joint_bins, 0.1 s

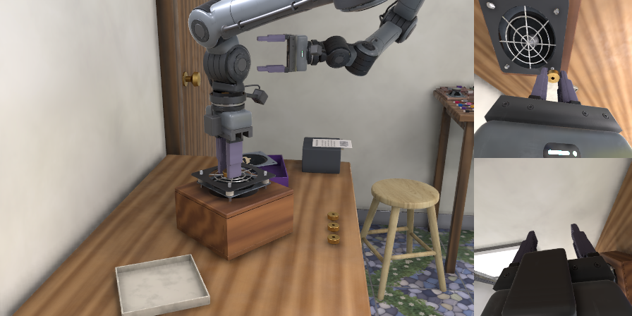R joints 20 43 -74 116 51 -18 117, 505 -99 345, 95 33 0, 0 0 -100, 70. L joints 57 53 -76 86 -76 -18 166, 472 353 176, 0 0 -100, -74 67 0, 23. Torso joints 608. Base. Camera 219 1211 508, 25 -91 -33, -97 -26 -2

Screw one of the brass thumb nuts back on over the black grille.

128 128 128 128 128 128 128 189 127 127 128 126 130 127 127 1 128 128 128 128
